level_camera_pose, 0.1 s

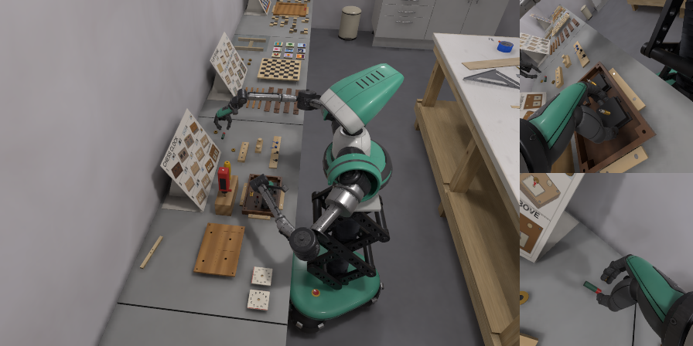R -189 1224 1684, 0 100 2, -99 0 13, 26, tips 15 26 125, 24 67 125, 7 67 125, -10 40 66, -22 39 60. L 42 1256 1175, 0 100 -4, -23 -4 -97, 51, tips 15 -13 124, 23 -80 125, 6 -79 125, -10 -43 56, -22 -42 51. Base. Camera 2155, 0 68 73, 100 -1 0
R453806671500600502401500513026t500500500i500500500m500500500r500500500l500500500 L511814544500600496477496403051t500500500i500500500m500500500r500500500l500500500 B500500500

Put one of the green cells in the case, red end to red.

R452808671500600502401500514026 L511814544500600496477496403036t501480497i499511499m500509498
